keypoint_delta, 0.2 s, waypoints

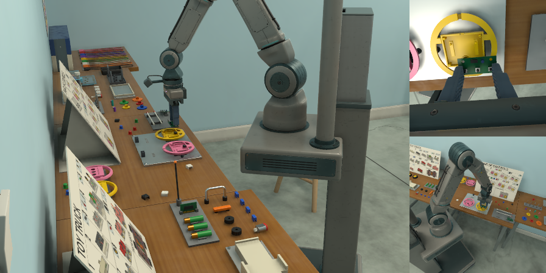R -126 607 1703, 0 100 0, -28 0 96, 40. Base. Camera 674, -1 37 93, 100 3 0

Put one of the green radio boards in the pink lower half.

R508500445498500504502500493 B500500500
